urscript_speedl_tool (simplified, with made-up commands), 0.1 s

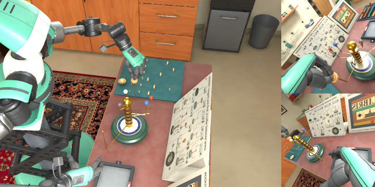R -233 946 518, -14 48 87, 96 27 1, 96, tips 15 -12 123, 21 106 124, 4 106 125, -13 107 122, -28 104 102. L -46 879 899, 0 100 -1, -76 1 65, 0, tips 15 -38 125, 24 -55 126, 7 -52 126, -10 -41 66, -22 -39 59. Base. Camera 1869, -2 74 67, 100 2 0

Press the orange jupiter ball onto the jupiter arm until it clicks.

right: speedl(in_tool([0.000, 0.000, 0.000, 0.00, 0.00, 0.00]), a=5)
right: rq_move(0)
right: set_thumb([0.000, 0.000, 0.000])
right: set_index([0.000, 0.000, 0.000])
right: set_middle([0.000, 0.000, 0.000])
right: set_ring([0.000, 0.000, 0.000])
right: set_little([0.000, 0.000, 0.000])
left: speedl(in_tool([-0.031, 0.013, 0.034, 0.09, 0.25, 0.00]), a=5)
left: rq_move(255)
left: set_thumb([0.000, 0.000, 0.000])
left: set_index([0.001, -0.010, 0.001])
left: set_middle([0.000, 0.000, 0.000])
left: set_ring([0.000, 0.000, 0.000])
left: set_little([0.000, 0.000, 0.000])
set_base([0.000, 0.000, 0.00])
